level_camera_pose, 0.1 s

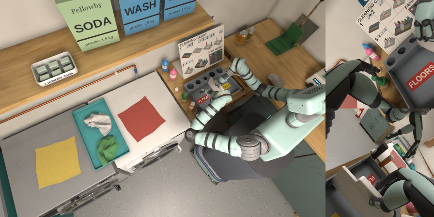R 468 1108 661, -3 100 1, -82 -2 -58, 9, tips 13 27 105, 19 49 105, 1 49 105. L 345 1058 535, 0 100 0, 59 0 -81, 81, tips 13 10 103, 18 -89 104, 3 -90 105. Base. Camera 1234, 4 92 39, 100 -4 0
R617777415497600501418498442009t500500500i500500500m500500500 L586765384500600500559500419081t500500500i500500500m500500500 B500500500

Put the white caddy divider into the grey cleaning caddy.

R617779415497600501418498442000t500533484i497480489m503488494 L586764384500600500559500419081
